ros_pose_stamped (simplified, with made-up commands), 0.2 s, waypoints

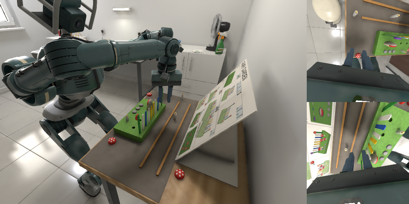R 493 30 121, -1 0 -100, -86 -51 1, 24. L 396 262 132, 11 -26 -96, -13 -96 24, 24. Base. Camera 671 -448 432, -37 76 -54, 90 44 0
right_pose: {position: {x: 0.4926, y: 0.0302, z: 0.1210}, orientation: {x: 0.869, y: -0.495, z: -0.005, w: 0.002}}
right_gripper: {position: 0.0237}
left_pose: {position: {x: 0.3957, y: 0.2616, z: 0.1318}, orientation: {x: 0.988, y: -0.058, z: 0.063, w: 0.126}}
left_gripper: {position: 0.0236}
base: {forward: 0.0000, left: 0.0000, turn_left: 0.000}

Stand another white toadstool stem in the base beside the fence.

right_pose: {position: {x: 0.5235, y: 0.0521, z: 0.0910}, orientation: {x: 0.823, y: -0.569, z: -0.001, w: -0.003}}
left_pose: {position: {x: 0.3957, y: 0.2615, z: 0.1319}, orientation: {x: 0.988, y: -0.058, z: 0.063, w: 0.126}}
base: {forward: 0.0000, left: -0.0001, turn_left: 0.000}
